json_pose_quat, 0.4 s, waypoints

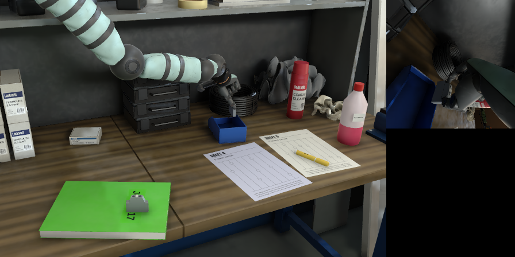R 665 161 104, 46 -12 -88, 40 91 8, 23, tips 14 20 124, 23 71 125, 5 44 64, -12 41 57, -27 39 52. Base. Camera -44 -1030 641, 38 82 -42, 91 -41 1
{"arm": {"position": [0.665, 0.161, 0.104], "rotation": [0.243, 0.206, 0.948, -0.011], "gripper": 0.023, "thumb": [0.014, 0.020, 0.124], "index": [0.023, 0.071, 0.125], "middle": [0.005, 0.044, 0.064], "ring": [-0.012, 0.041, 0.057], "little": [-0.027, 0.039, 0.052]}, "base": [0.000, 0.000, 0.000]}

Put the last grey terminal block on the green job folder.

{"arm": {"position": [0.616, 0.127, 0.131], "rotation": [0.228, 0.343, 0.911, 0.003], "gripper": 0.008, "thumb": [0.016, 0.035, 0.121], "index": [0.022, 0.057, 0.122], "middle": [0.005, 0.045, 0.063], "ring": [-0.012, 0.042, 0.056], "little": [-0.027, 0.040, 0.051]}}
